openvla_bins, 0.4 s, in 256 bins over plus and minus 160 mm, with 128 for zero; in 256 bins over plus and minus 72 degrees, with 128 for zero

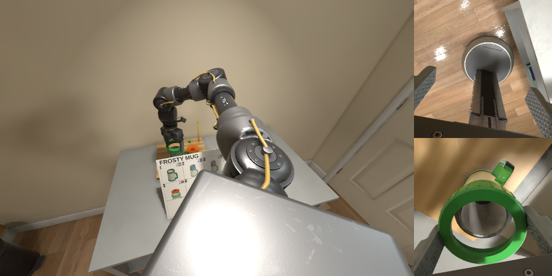R -182 44 829, 1 76 64, 88 30 -37, 92. L -341 230 79, 0 76 65, 39 -60 70, 110. Base. Head -67 40. Camera 762, 0 -76 -65

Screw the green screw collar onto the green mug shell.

128 129 129 128 128 128 176 128 128 128 128 128 128 255 128 128 128 128 128
